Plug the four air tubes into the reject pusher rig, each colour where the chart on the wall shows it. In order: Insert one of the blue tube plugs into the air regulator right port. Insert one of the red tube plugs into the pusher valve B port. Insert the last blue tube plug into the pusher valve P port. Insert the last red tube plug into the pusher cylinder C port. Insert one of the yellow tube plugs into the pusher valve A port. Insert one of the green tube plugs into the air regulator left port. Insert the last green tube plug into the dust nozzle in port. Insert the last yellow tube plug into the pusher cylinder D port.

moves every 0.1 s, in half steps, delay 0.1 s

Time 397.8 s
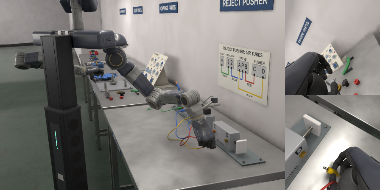C514 R571642575514591539529534411000t516537605i518557607m506545563r490543556l478542551e516604644 L422604792539579547428558461011t517471606i517435607m506457574r490460566l478461560e315558727

R527498507494508526500
R527498507495508524500
R526498506496506521500
R524498505496504516500
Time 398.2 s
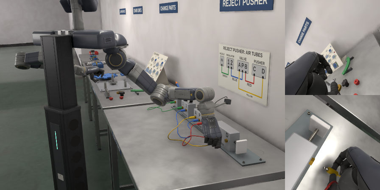C514 R577642577499593536517535408000t516537605i518557607m506545563r490543556l478542551e522598642 L422604792539579547428558461011t517471606i517435607m506457574r490460566l478461560e315558727

R521498504496502509500
R516498504
R513498502
R511498503
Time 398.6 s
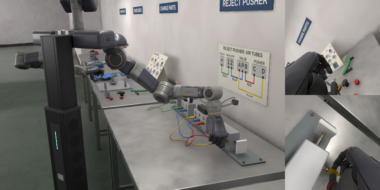C514 R581642578494594534514534407000t516537605i518557607m506545563r490543556l478542551e525595640 L422604792539579547428558461011t517471606i517435607m506457574r490460566l478461560e315558727

R505496501
R501492502
R500492500
R500492500
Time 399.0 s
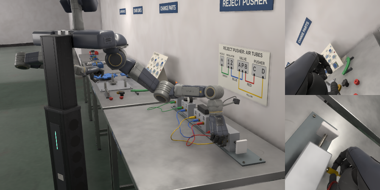C514 R583641579494594534514534407000t516537605i518557607m506545563r490543556l478542551e526594640 L422604792539579547428558461011t517471606i517435607m506457574r490460566l478461560e315558727

R503498501500502500500
R507504500
R509504499499504503500
R510500501499508503500
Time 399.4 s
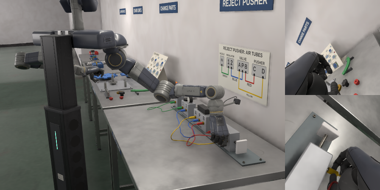C514 R583641579493594533512534407000t515537605i518557607m506545563r490543556l478542551e526593639 L422604792539579547428558461011t517471606i517435607m506457574r490460566l478461560e315558727

hold
hold
R497500499501494497500
R488500495501490497500
